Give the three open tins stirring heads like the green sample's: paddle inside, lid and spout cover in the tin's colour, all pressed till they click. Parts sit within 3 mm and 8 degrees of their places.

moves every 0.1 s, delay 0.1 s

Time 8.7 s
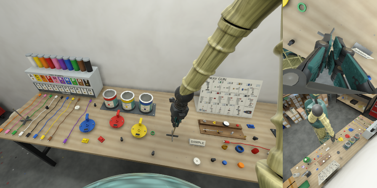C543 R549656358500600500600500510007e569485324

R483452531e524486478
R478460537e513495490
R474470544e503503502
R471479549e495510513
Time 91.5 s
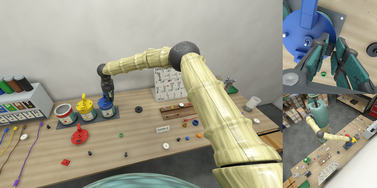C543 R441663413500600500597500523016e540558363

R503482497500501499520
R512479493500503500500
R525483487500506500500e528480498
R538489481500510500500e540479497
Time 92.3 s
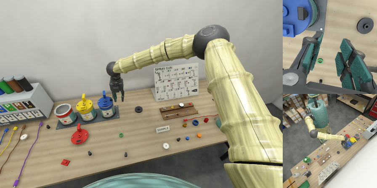C543 R462654402500600501600500504036e561542360

R554500472499516499500e546479486
R555500472499517499500e546480484
R553500472499517500500e543483483
R554500472499518500500e544482480
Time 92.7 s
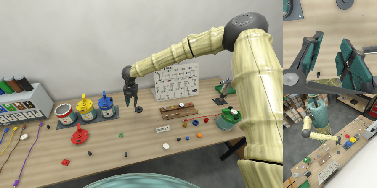C543 R485654390500600501598500480036e581533354

R554500472499518499500e543484479
R555500472499518499500e543485477
R554500472499518499500e543486475
R554500472499518499500e543488473
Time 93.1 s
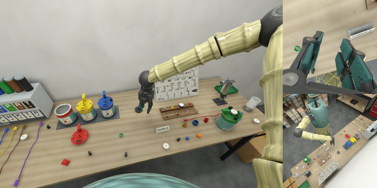C543 R508654378500600500589500455036e600526345

R554502472499518499500e542492472
R554506472500518499500e542495471
R553510473500517499500e541499471
R551516474499517499500e538504474
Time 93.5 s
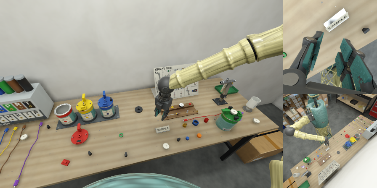C543 R532655366500600500574500433036e619522333

R548523475499516499500e535509477
R543532478500515499500e530515484
R538540480500515499500e524522491
R527545486500513500500e513526502
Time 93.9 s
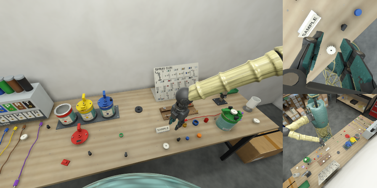C543 R555667355500600500554500416036e637529322

R517545491500511500500e504528510
R508536496500508499500e500523512
R502525498500505499500
R500512499
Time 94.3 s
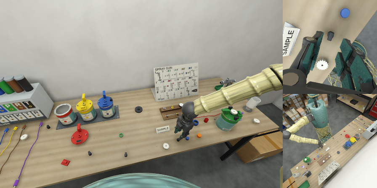C543 R561683351500600500541500409036e639537325

R499503499500501500500
hold
hold
hold
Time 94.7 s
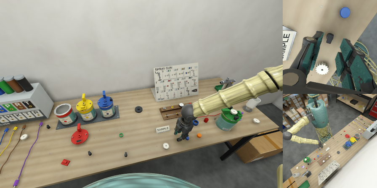C543 R561686351500600500539500408036e638539327

hold
R502509500500502500492
R503518501500504500500
R503522501500504500500
R502521501500503500500
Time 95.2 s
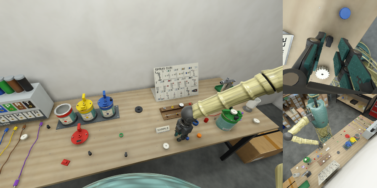C543 R562691351500600500536499407028e638542328

R500517500
R499511500
hold
R500501500
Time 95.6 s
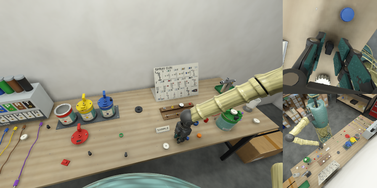C543 R563698351500600499534499406028e636547331

hold
R500500499500500500472
hold
R499500500
hold
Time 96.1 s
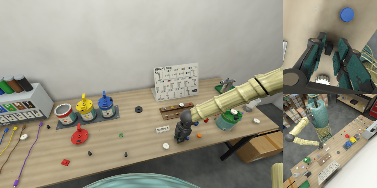C543 R563698351500600499534499406017e636548331

hold
hold
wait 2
R500487500501499500500e505492493
R499472501501497500500e507481487
